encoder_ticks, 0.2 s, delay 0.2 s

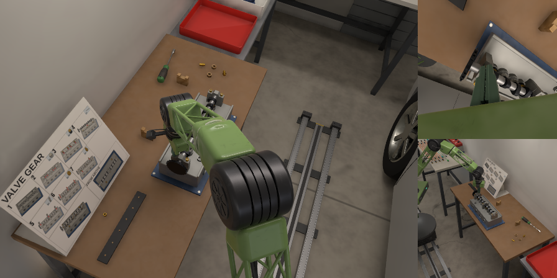R joints 12 34 92 0 54 -94, 872 -166 146, 0 0 -100, 99 -13 0, 0. Torso joints 548. Base. Camera 287 197 1205, 45 -38 -81, -53 -84 11
2179,2440,3090,2046,2658,977,0,548,0,0,2048

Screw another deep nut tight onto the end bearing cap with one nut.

2179,2444,3090,2049,2659,1413,1,548,0,0,2048
